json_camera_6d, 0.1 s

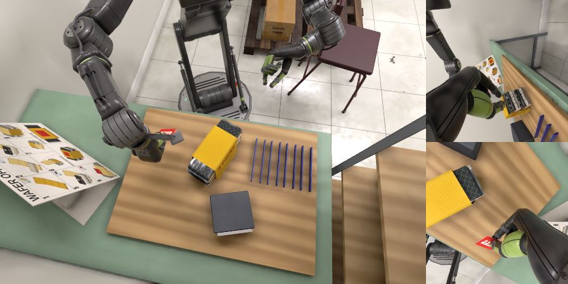R -148 -12 673, 13 -42 90, -9 90 43, 0, tips 15 41 124, 17 52 126, 6 44 69, -10 41 61, -21 40 56. L 186 -198 751, -36 89 26, 89 42 -19, 0, tips 15 -36 124, 16 -58 126, 6 -44 75, -10 -40 66, -21 -39 59. Base. Camera 797, -2 -37 -93
{"right": {"position": [-0.148, -0.012, 0.673], "rotation": [0.988, 0.132, -0.076, -0.087, 0.900, 0.428], "gripper": 0.000, "thumb": [0.015, 0.041, 0.124], "index": [0.017, 0.052, 0.126], "middle": [0.006, 0.044, 0.069], "ring": [-0.010, 0.041, 0.061], "little": [-0.021, 0.040, 0.056]}, "left": {"position": [0.186, -0.198, 0.751], "rotation": [0.279, -0.162, 0.947, 0.889, 0.417, -0.191], "gripper": 0.000, "thumb": [0.015, -0.036, 0.124], "index": [0.016, -0.058, 0.126], "middle": [0.006, -0.044, 0.075], "ring": [-0.010, -0.040, 0.066], "little": [-0.021, -0.039, 0.059]}, "base": [0.000, 0.000, 0.000]}

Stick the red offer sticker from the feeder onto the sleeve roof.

{"right": {"position": [-0.148, -0.006, 0.674], "rotation": [0.988, 0.132, -0.074, -0.087, 0.897, 0.434], "gripper": 0.000, "thumb": [0.015, 0.045, 0.123], "index": [0.017, 0.048, 0.124], "middle": [0.006, 0.044, 0.069], "ring": [-0.010, 0.041, 0.061], "little": [-0.021, 0.040, 0.056]}, "left": {"position": [0.187, -0.192, 0.752], "rotation": [0.278, -0.167, 0.946, 0.889, 0.418, -0.187], "gripper": 0.001, "thumb": [0.015, -0.036, 0.124], "index": [0.016, -0.058, 0.126], "middle": [0.006, -0.044, 0.075], "ring": [-0.010, -0.040, 0.066], "little": [-0.021, -0.039, 0.059]}, "base": [0.001, 0.000, 0.001]}
